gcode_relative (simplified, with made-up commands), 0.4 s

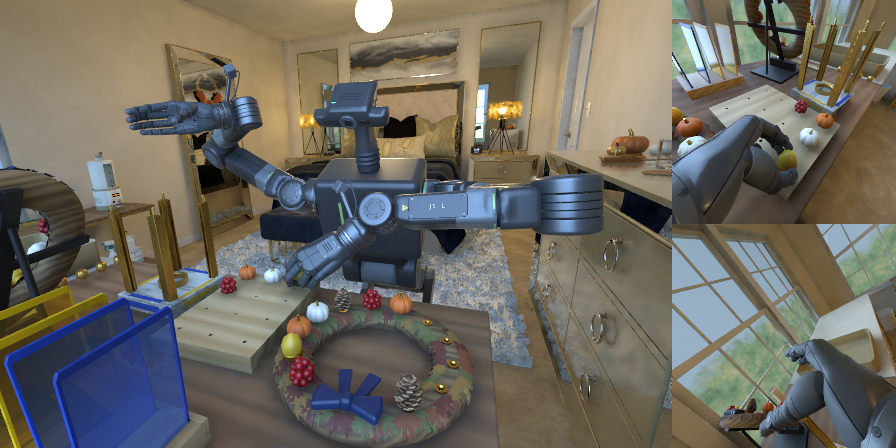R 431 -383 396, 98 2 -18, 5 -99 15, 96, tips 15 -12 123, 21 106 124, 4 106 125, -13 107 122, -28 104 102. L 401 -75 55, -32 -56 -77, -87 49 0, 26, tips 15 -24 125, 24 -64 126, 7 -66 125, -10 -40 66, -21 -39 59. Base. Camera 992 247 357, -89 -36 -27, -36 93 -4

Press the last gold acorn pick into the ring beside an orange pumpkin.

T2 G91 G1 X1.7 Y6.3 Z43.4 A0.0 B0.0 C0.0 S9.9
T2 M100 (thumb) 0.4 -3.7 -0.9
T2 M100 (index) -0.9 1.4 -1.5
T2 M100 (middle) -0.1 2.4 -0.7
T2 M100 (ring) 0.0 0.0 -2.7
T2 M100 (little) 1.2 -0.5 -2.6
